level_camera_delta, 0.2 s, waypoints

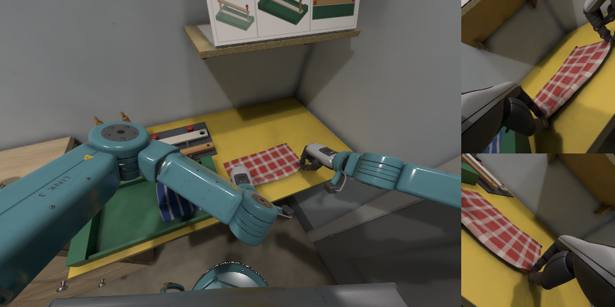R 258 455 306, -7 98 19, -30 -20 93, 0, tips 15 37 125, 17 50 125, 7 45 63. L 29 453 222, -4 98 20, 17 21 -96, 0, tips 15 -36 125, 17 -51 125, 6 -45 63. Base. Head -2 52. Camera 476, 0 79 62, 100 0 0

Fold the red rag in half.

R500500500t501509497i502492496m500500501 L500500500500500500500t501491497i502509497m500500500 B500500500 E500499
